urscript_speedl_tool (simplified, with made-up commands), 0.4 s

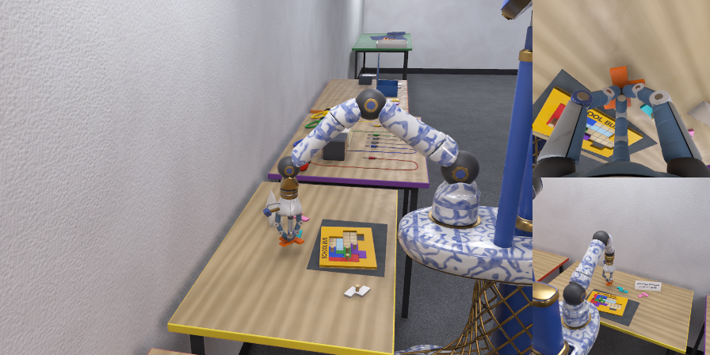R 54 831 1583, -1 100 0, -8 0 100, 6, tips 0 -10 145, 10 5 145, -10 6 146. Base. Camera 899, -1 36 93, 100 3 0

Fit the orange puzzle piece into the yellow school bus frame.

speedl(in_tool([-0.101, 0.002, -0.001, 0.01, 0.00, -1.26]), a=5)
rq_move(255)
set_thumb([0.000, 0.000, 0.000])
set_index([0.000, 0.000, 0.000])
set_middle([0.000, 0.000, 0.000])
set_base([0.000, 0.000, 0.000])
